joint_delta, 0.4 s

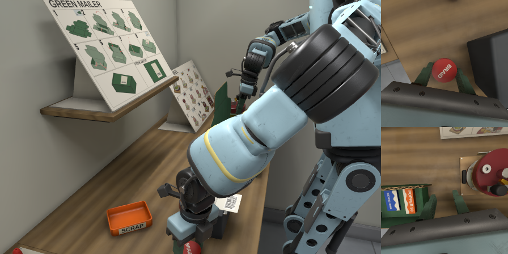R joints 77 53 -103 131 45 -75 76, 332 -212 883, 26 0 -97, 17 -98 4, 40. L joints 79 75 -121 96 76 -31 -1, 325 478 764, 16 -9 -98, -50 -87 0, 55. Torso joints 514. Base. Camera 147 972 1286, 30 -88 -38, -95 -32 -2

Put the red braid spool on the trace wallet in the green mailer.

R500501500501500500500500 L535559522557522445463498 B500500500
